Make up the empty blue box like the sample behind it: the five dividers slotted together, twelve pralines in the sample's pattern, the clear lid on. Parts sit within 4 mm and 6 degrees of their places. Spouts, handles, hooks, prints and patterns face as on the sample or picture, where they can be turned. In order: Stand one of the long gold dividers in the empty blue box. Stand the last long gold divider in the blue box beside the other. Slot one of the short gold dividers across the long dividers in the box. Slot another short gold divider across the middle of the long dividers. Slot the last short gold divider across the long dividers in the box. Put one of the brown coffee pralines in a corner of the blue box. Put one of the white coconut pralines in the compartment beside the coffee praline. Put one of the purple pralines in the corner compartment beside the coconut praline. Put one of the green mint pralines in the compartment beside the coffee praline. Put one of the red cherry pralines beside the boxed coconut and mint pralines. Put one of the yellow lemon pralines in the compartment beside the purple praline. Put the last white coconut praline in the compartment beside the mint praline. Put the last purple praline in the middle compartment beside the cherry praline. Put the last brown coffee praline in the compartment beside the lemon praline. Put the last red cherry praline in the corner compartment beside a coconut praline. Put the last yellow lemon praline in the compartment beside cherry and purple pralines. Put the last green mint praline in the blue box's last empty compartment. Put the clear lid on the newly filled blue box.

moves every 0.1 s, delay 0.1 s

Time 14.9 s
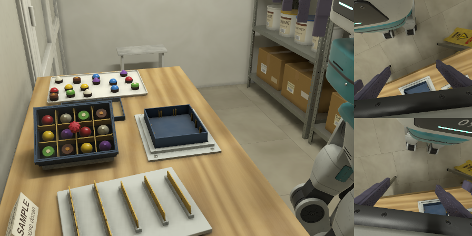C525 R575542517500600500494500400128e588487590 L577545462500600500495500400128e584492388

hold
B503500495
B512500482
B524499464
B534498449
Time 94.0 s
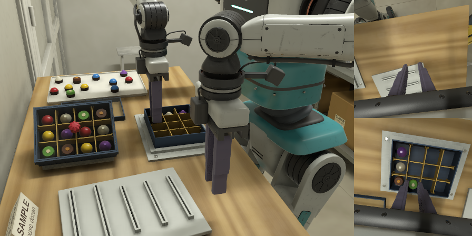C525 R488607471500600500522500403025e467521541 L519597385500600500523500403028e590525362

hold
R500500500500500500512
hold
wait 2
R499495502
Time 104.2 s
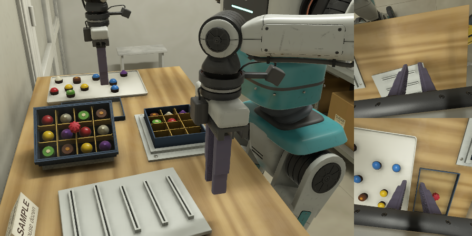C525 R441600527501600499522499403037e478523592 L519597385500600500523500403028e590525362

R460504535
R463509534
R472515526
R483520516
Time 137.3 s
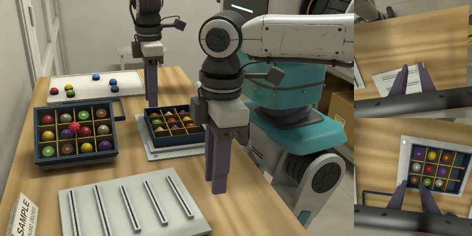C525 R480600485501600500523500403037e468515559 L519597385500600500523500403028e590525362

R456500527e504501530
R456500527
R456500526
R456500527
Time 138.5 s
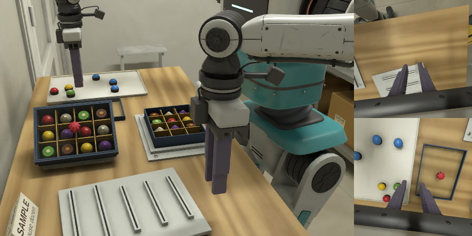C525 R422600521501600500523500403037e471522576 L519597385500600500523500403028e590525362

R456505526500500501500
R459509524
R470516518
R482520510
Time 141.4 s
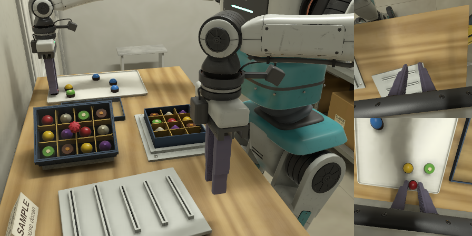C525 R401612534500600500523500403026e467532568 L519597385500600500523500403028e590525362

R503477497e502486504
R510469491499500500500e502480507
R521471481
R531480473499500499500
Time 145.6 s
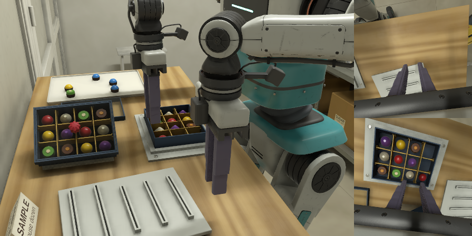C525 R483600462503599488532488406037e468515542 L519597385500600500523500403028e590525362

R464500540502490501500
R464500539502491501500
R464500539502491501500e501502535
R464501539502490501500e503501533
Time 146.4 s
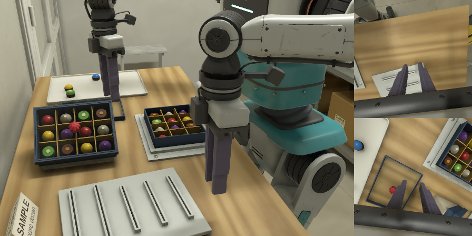C525 R452600497503600493558493419037e470519572 L519597385500600500523500403028e590525362

R464500539502490501500e506504521
R464500539502491501500e506504519
R463500539502491502500e505503515
R464501539502490502500
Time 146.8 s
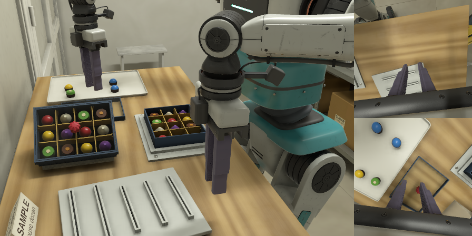C525 R436600514502600496569495427037e472521581 L519597385500600500523500403028e590525362

R464500539502490501500
R463500539502490501500
R464502538501490502500
R465506538501491502500e500505502
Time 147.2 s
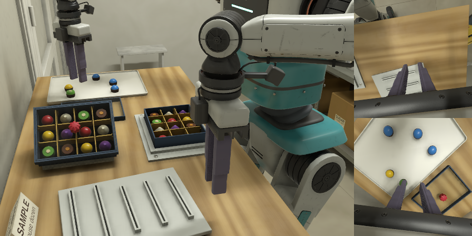C525 R420600531502600498579497439037e473524584 L519597385500600500523500403028e590525362

R470512532502492502500e498504497
R479519521502493502500
R489518511501495501500
R496509504
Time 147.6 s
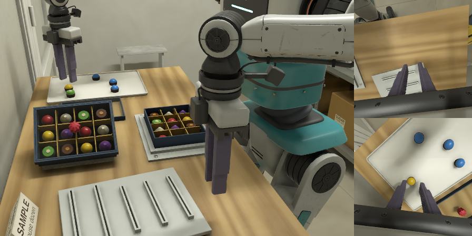C525 R411607542501600500585499447037e472527583 L519597385500600500523500403028e590525362

hold
hold
hold
R500505500
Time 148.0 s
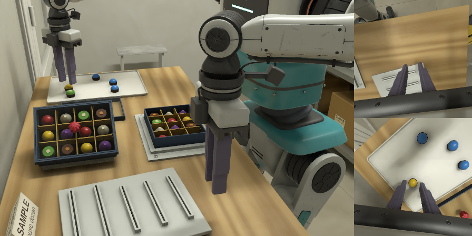C525 R411607542500600500585500447037e472527583 L519597385500600500523500403028e590525362

R500509500
R499511500
R499510500
R500506500
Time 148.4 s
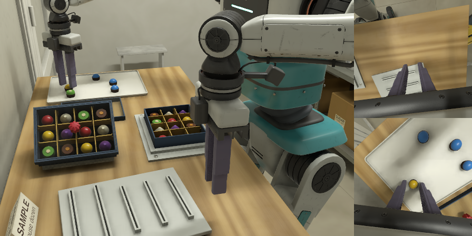C525 R411612542500600500585500447037e472529582 L519597385500600500523500403028e590525362

hold
hold
R500500500500500500497
R500500500500500500496
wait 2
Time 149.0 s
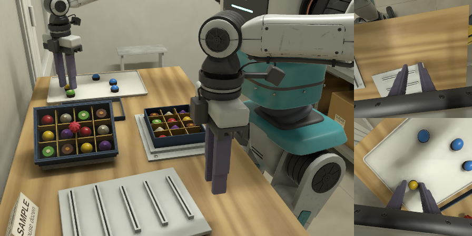C525 R411612542500600500585500447034e472529582 L519597385500600500523500403028e590525362

R500500500500500500497
hold
R500500500500500500497
hold
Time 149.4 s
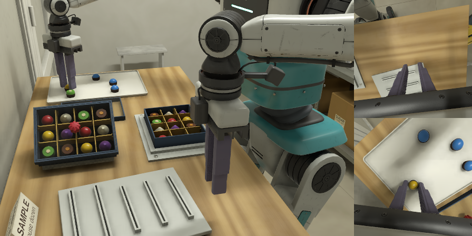C525 R411612542500600500585500447028e472529582 L519597385500600500523500403028e590525362

R500500500500500500497
hold
R501492499
R502478498500498500500
R508470492500496500500
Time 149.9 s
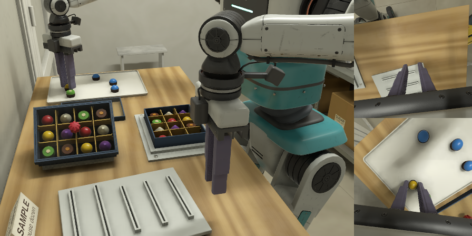C525 R411610541500600500585500448027e472528583 L519597385500600500523500403028e590525362

R519472482500494500500
R528479474500492500500e504487505
R534488469501491500500e503488502
R537495465500492500500e499492496
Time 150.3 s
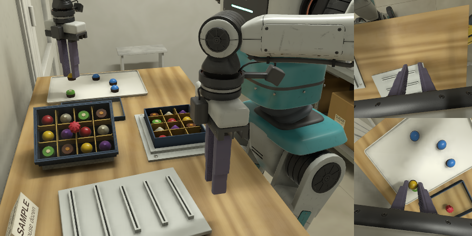C525 R420599533499600500590500457027e474522585 L519597385500600500523500403028e590525362

R538499464500492499500e498495494
R538500464500491499500e496497490
R538500464500491499500e496496489
R538500464500491499500e495495485
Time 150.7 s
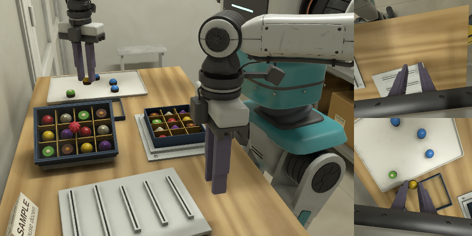C525 R436598517499600501595501469027e472520581 L519597385500600500523500403028e590525362

R538500464499491499500
R538500464499491499500
R538500465500492500500
R538500465500492500500e494494472
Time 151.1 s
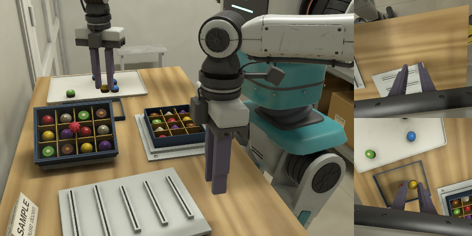C525 R453598501500600500598500482027e470519572 L519597385500600500523500403028e590525362

R538500464500491499500e494495469
R537500464500491499500e495496466
R537500464499491500500e497497465
R538500464499491500500e499497463
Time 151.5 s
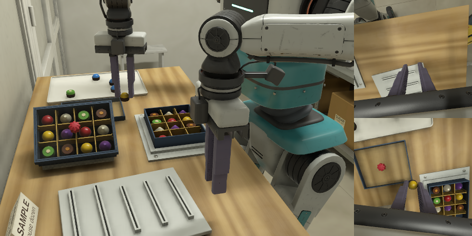C525 R469598485500600501600500495027e467517556 L519597385500600500523500403028e590525362

R538499464499491499500e501498460
R538500465500492499500e503498459
R538500465500492500500
R538501464499491500500
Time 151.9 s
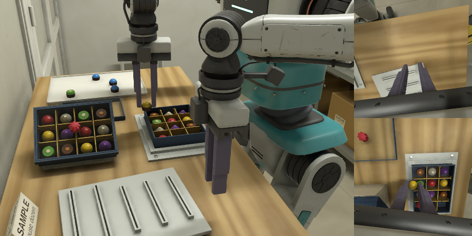C525 R486598470500600501600500508027e469515538 L519597385500600500523500403028e590525362

R537503464499491499500
R532507470500492499500
R523512478500494500500e510504471
R513516487499496500500
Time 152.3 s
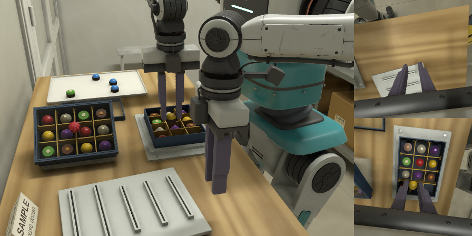C525 R501600455500600501598500520027e473518521 L519597385500600500523500403028e590525362

R505517495
R501513500
R500506500
R500502500
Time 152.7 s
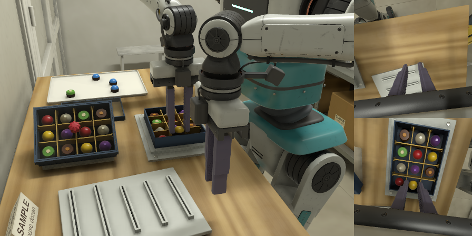C525 R503606453500600500597500523027e473521519 L519597385500600500523500403028e590525362

hold
hold
R499499500500500500511
hold
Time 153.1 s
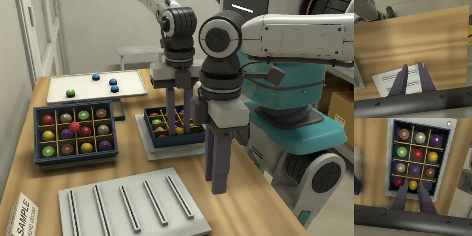C525 R503607453500600500597500523027e473521519 L519597385500600500523500403028e590525362

hold
R500500500
hold
hold
R498495502500501500500
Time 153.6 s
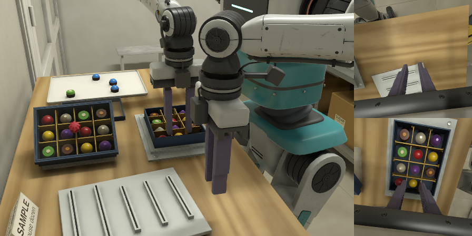C525 R503606453500600500597500523038e473521519 L519597385500600500523500403028e590525362

R494485506500502500500
R484482514500504500500
R470488525500507500500
R461494533500510500500e488494543
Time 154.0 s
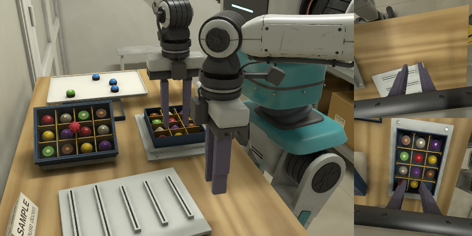C525 R498601457500600500598500518038e470518528 L519597385500600500523500403028e590525362

R458498536500511500500e490496545
R458499536501510500500e493498543
R458500536501510500500
R458500536501511500500
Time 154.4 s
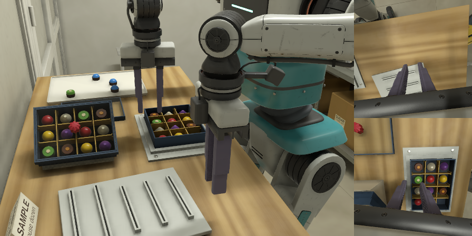C525 R480600473500600500600500502038e467517548 L519597385500600500523500403028e590525362

R458501536500511500500
R458500536500510501500
R458500536501510501500e504501532
R458500536501510500500e505500528
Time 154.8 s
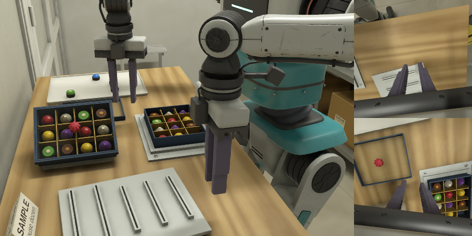C525 R462600489500600500599500486038e468519565 L519597385500600500523500403028e590525362

R458500536500510500500
R458500536500511501500
R458501536501511501500
R458500535501510500500
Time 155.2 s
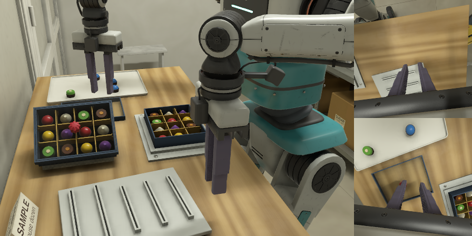C525 R445600503500600499596500472038e470520574 L519597385500600500523500403028e590525362

R458500535500510500500e504501512
R458502535500511501500
R459505535501511501500
R466512530501509500500
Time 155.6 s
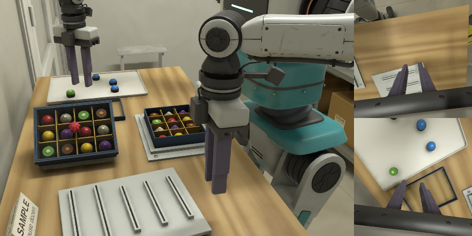C525 R425601521500600500590500455038e471523579 L519597385500600500523500403028e590525362

R476520520500507501500
R487518510500505501500
R495509504
hold
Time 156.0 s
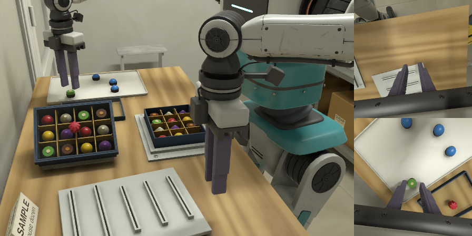C525 R416607529501600500585499447038e471527578 L519597385500600500523500403028e590525362

hold
hold
R500506499
R499512499
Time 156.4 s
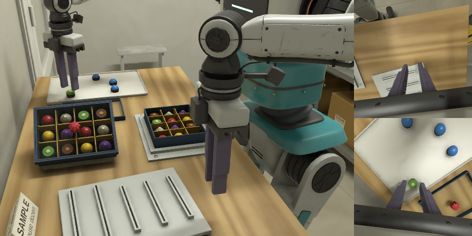C525 R416608529500600500585500447038e470527578 L519597385500600500523500403028e590525362

R499509499
R500503500
hold
hold
